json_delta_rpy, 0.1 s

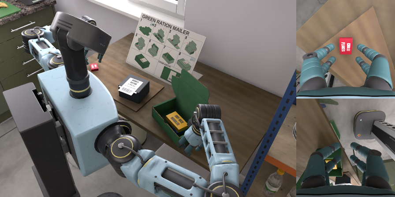R 359 -200 987, 1 21 -98, -100 4 0, 23, tips 19 -20 131, 19 19 131, -19 19 131, -19 -20 131. L 332 603 928, 0 0 -100, 96 -29 0, 53, tips 19 35 131, 19 -34 131, -19 -34 131, -19 35 131. Base. Camera -134 -633 1815, 42 61 -68, 83 -56 1

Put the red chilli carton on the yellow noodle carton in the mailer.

{"right": {"grip": 0.21}, "left": {"position": {"x": 0.5, "y": -0.4, "z": -11.4}, "rotation": {"roll": -0.4, "pitch": 0.0, "yaw": 0.0}, "grip": 0.51, "thumb": {"thumb_x": 0.0, "thumb_y": 0.9, "thumb_z": 0.0}, "index": {"index_x": 0.0, "index_y": -1.7, "index_z": 0.0}, "ring": {"ring_x": 0.0, "ring_y": 0.9, "ring_z": 0.0}}}
